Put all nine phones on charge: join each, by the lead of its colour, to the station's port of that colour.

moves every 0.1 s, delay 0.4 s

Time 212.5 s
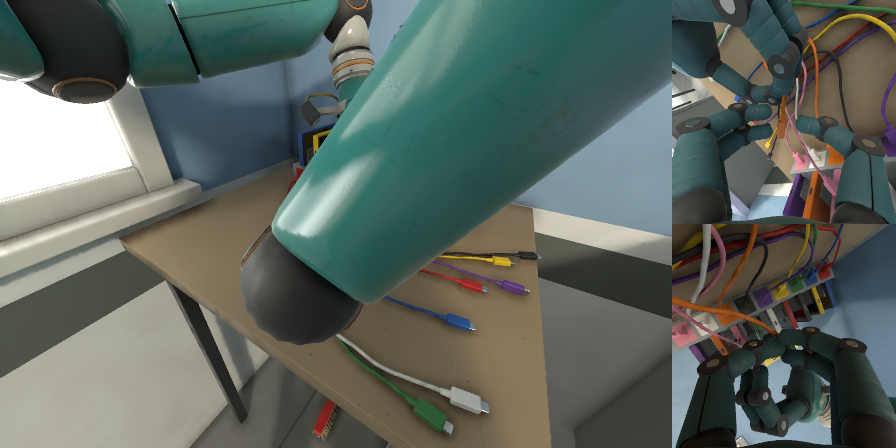C532 R505538335513520597410462520000t500492629i512503630m488504630e540467265 L514539334517591462482541590023t500520630i512480631m488481631e442496316 E529532

L500499499500498496500t500494500i500505500m500505500
Lt500494500i500505500
L500500500500500499500i500505500m500505500
Lt500497500i500505500m500505500
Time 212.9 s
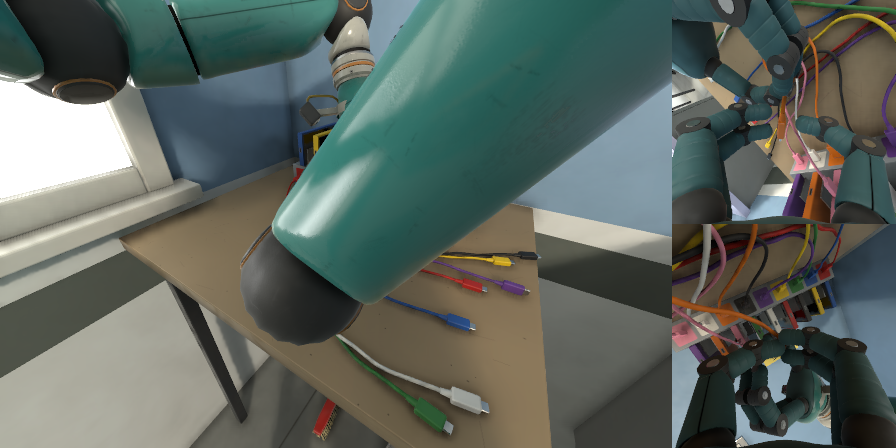C532 R505538335513520597410462520000t500492629i512503630m488504630e540467265 L514539334518591462482541589022t500520630i512481631m488481631e442496316 E529532

Lt500498500i500505500m500505500
Lt500497500i500505500m500505500
Lt500496500i500505500m500505500
Lt500499500i500505500m500505500
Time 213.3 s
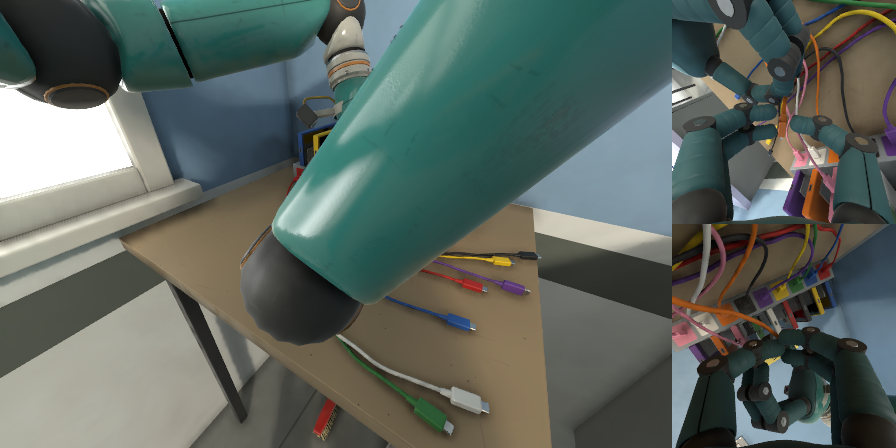C532 R505538335513520597410462520000t500492629i512503630m488504630e540467265 L514539334521590462482541589011t500514630i512486631m488487631e440497316 E529532

Lt500500499i500501499m500501499
Lt500493495i500506496m500506496
Lt500487491i500510493m500510493
Lt500483489i500513492m500513492
